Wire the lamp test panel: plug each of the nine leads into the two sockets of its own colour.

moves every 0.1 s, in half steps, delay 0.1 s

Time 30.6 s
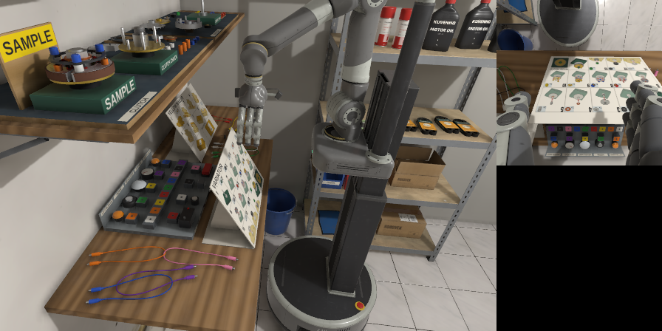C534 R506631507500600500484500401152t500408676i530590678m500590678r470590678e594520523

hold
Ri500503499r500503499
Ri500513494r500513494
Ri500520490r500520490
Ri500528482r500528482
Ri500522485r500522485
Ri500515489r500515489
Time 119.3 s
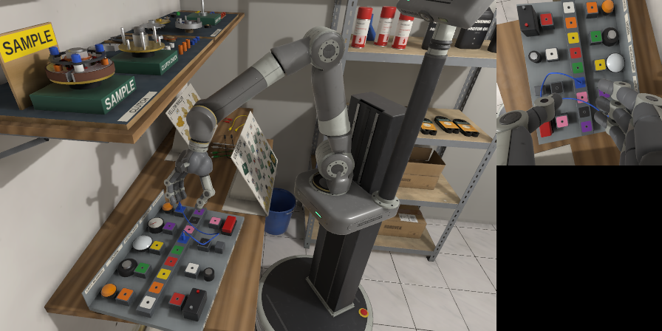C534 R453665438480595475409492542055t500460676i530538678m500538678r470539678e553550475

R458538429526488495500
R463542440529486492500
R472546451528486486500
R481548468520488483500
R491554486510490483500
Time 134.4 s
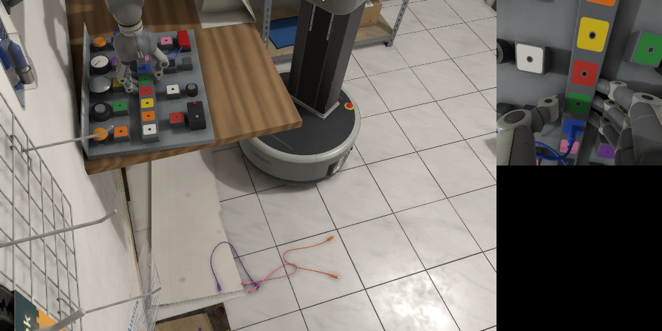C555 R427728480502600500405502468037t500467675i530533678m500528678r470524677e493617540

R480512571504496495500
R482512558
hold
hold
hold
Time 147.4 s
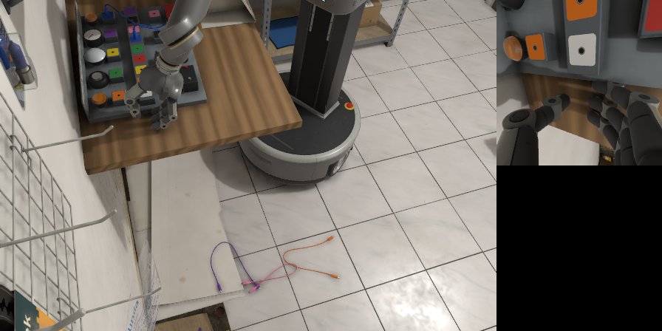C555 R433730445458590489589543516029t500473676i530529679m500525678r470526678e501618529

R482508529
R483506528i500492499
Ri500492499
hold
Ri500492498
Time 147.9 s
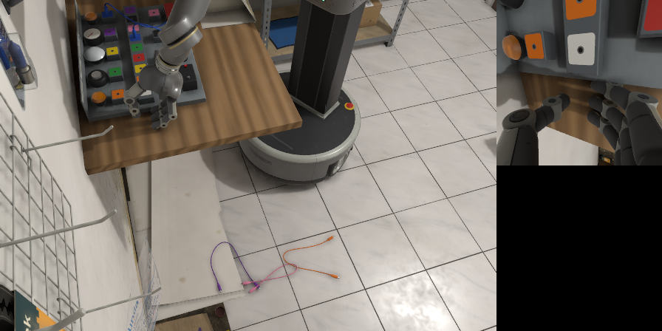C555 R433730446458590490589543516029t500473676i530527678m500525678r470526678e501618529

hold
hold
hold
hold
hold
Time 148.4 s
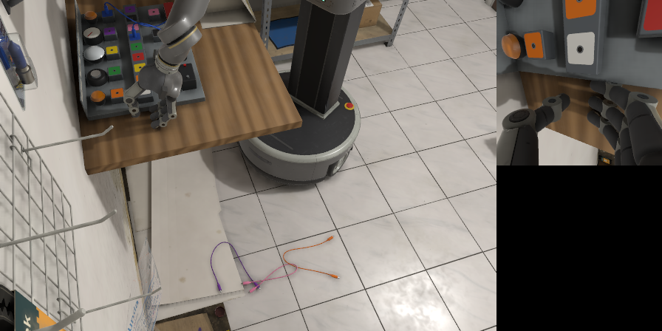C555 R432730447458590490589543517029t500473676i530526678m500525678r470526678e501618529

Ri500493499
hold
hold
hold
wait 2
Ri500495498
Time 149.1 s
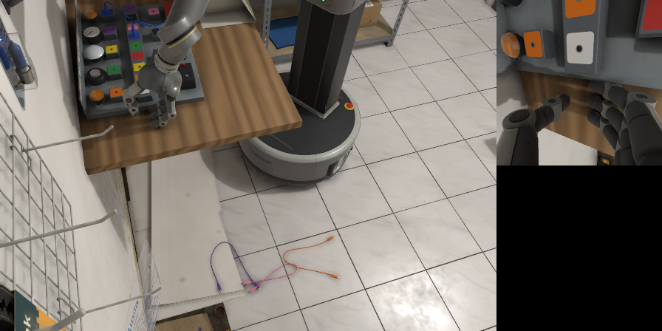C555 R432731448458590491588543517029t500473676i530524678m500525678r470526678e501618530

hold
Ri500496499
Ri500497499
hold
Ri500498499
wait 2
Ri500498500
Ri500499500
hold
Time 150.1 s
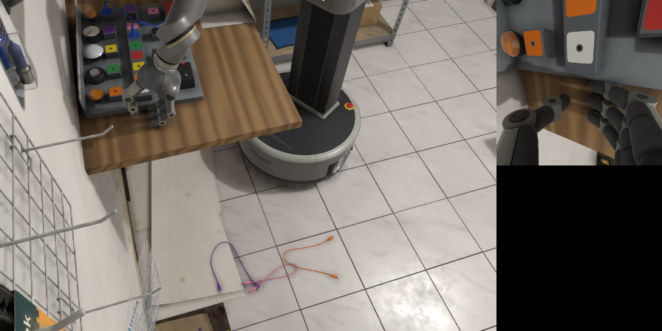C555 R431731448457590491588544518029t500473676i530524678m500525678r470526678e500618530

R493502513i500499500
R489502534
R485502554
R478502575i500501500
R471504592i500501500
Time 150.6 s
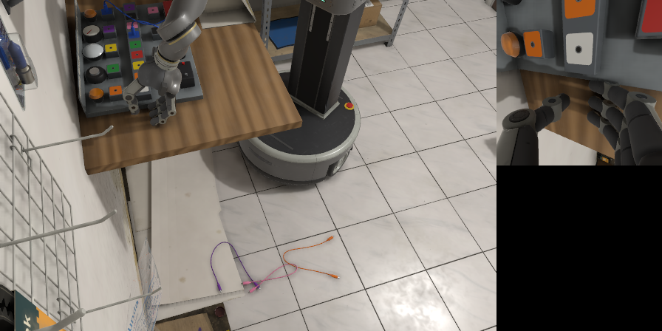C555 R431730450457590488588544517029t500473676i530523678m500525678r470526678e501614533

R467504608
R501496497500500500500 B500500500
Ri500499499
hold
hold
